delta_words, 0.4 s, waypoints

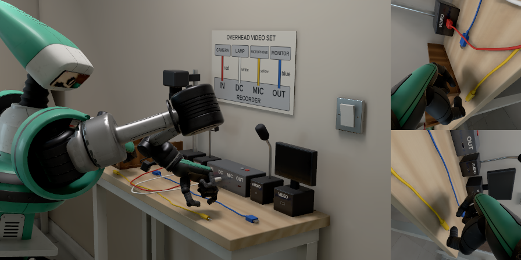R 29 458 1392, 33 81 -49, 83 0 56, 12, tips 17 28 107, 18 66 108, 6 44 74, -10 40 66, -22 39 60. L -264 455 1849, -32 80 50, -84 0 -54, 12, tips 18 -28 106, 17 -66 108, 6 -44 74, -10 -40 66, -22 -39 60. Base. Camera 1351, 0 18 98, 100 0 0

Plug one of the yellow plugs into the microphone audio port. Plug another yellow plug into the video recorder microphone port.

R right 1 down 34 near 8 tipnear 1 tipright 1 close 1t500500500i500499500m500500500l500500500 L left 11 down 38 near 5 ccw 1t500500500i500500499m500500500r500500500l500500501 B500500500
